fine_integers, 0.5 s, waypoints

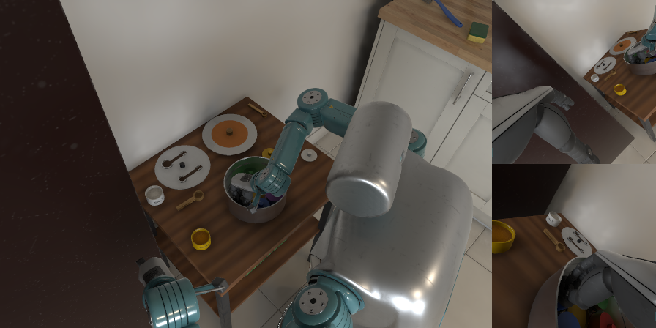R 473 -56 60, 3 -1 -100, 98 -22 3, 6, tips 15 36 124, 23 57 125, 6 57 125. L 387 360 337, 0 0 -100, -94 34 0, 96, tips 15 12 123, 21 -106 124, 4 -106 125. Base. Camera 103 508 1116, 32 -52 -79, -85 -53 0
47253,-5633,6023,24344,19502,271,599,1513,3591,12363,2338,5707,12533,593,5672,12531,38676,35988,33748,-18019,25722,13,9600,1520,1200,12309,2117,-10567,12423,410,-10621,12529,0,0,0

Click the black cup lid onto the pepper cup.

47227,-5625,5807,24355,19497,282,1075,1517,3343,12400,2343,5900,12558,597,5980,12559,38642,35986,33763,-18017,25719,12,9600,1520,1200,12309,2117,-10567,12423,410,-10621,12529,-2,-1,1
